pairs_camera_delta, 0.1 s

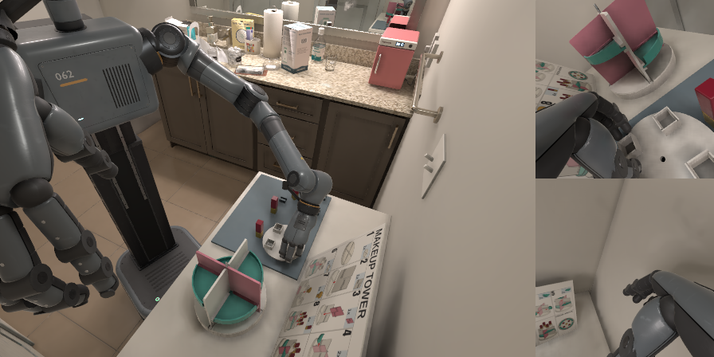R -147 35 239, 12 60 79, 24 76 -61, 96, tips 17 -13 122, 29 106 123, 6 107 125, -18 107 121. L 69 214 843, -4 74 67, 42 -60 69, 37, tips 17 -20 124, 26 -74 125, 6 -73 125, -13 -40 67. Camera 769, 3 -74 -68

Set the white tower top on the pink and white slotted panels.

R: position x=+0 y=+0 z=+0 | L: position x=+0 y=+4 z=+3 rotation rx=+0.0 ry=+0.1 rz=-0.1 grip=-8 thumb thumb_x=+0 thumb_y=-3 thumb_z=+0 index index_x=+0 index_y=+5 index_z=+0 middle middle_x=+0 middle_y=+6 middle_z=+0 ring ring_x=+0 ring_y=+0 ring_z=+0
